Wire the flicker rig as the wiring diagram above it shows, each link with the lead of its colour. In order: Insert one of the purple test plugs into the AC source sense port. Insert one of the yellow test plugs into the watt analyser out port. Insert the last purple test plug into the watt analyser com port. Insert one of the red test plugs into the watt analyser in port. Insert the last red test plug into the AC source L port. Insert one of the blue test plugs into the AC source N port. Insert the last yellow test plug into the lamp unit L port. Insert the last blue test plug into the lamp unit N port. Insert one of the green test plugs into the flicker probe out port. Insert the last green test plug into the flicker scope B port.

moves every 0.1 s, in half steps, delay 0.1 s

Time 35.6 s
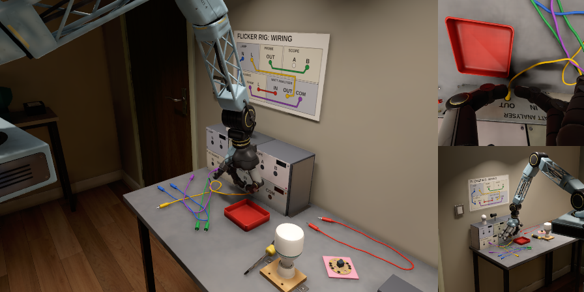C523 R521638484511599510434500575012t500482657i530625656m500517660r470625657e474470436

R422492560501476510500
R421498574499472512500
R425500575499474512500
R427500577499474512500
R427500577499474512500
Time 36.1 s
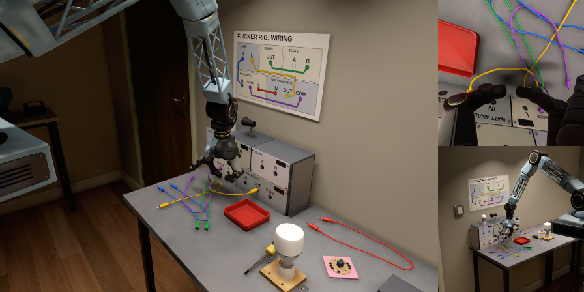C523 R501636498501599511420494560016t500480657i530625657m500519660r470625657e471469438

R427500577499474512500e494526530
R427502577499474510500e490528535
R429504575499474510500e492532535
R433508569499476510500
R444508558499480508500
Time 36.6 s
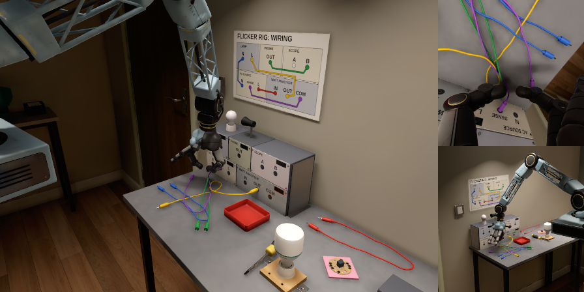C523 R483636517490599508410487541016t500480657i530625657m500519660r470625657e469475446

R455506545498484506500
R468504530498488504500
R481502519
R491502509500498502500
hold
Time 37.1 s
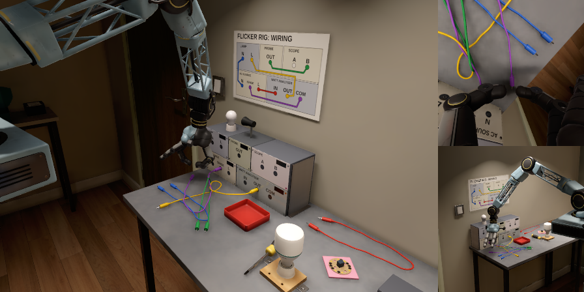C523 R473638528484599505406483529016t500480657i530625657m500519660r470625657e468481452

hold
hold
R498508500
R496518498
R492538497500498500500
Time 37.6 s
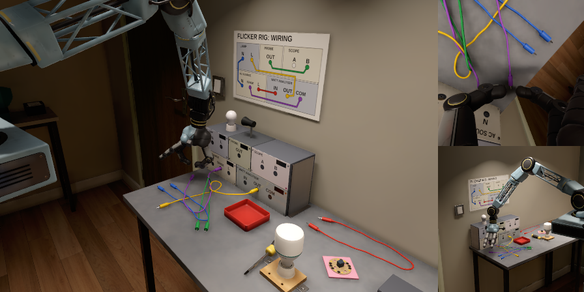C523 R472638528483598505406483529016t500480657i530625657m500519660r470625657e468482452

R488552497
R486560497
R490558499
R496544498
R500530498t500502500m500499500
